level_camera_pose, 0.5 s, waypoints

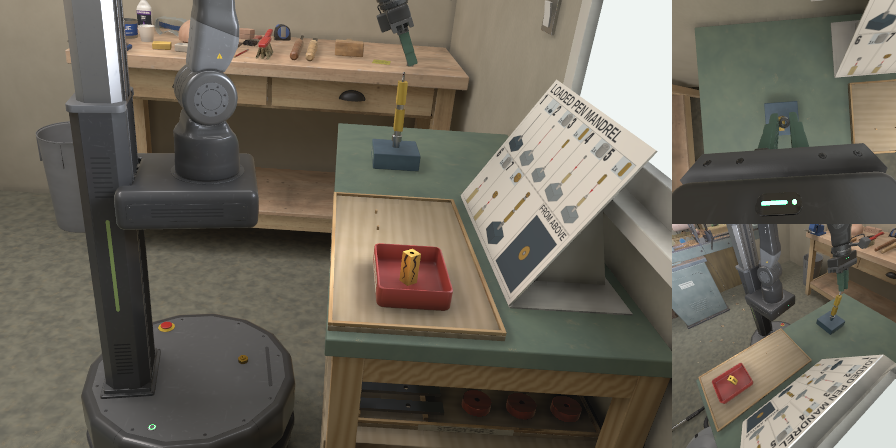R 185 253 1371, 40 92 -1, -1 -1 -100, 15. Camera 1346, 3 44 90, 100 -6 0
R546563593540592499499499400015

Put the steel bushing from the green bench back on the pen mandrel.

R544566596540592499500499400000
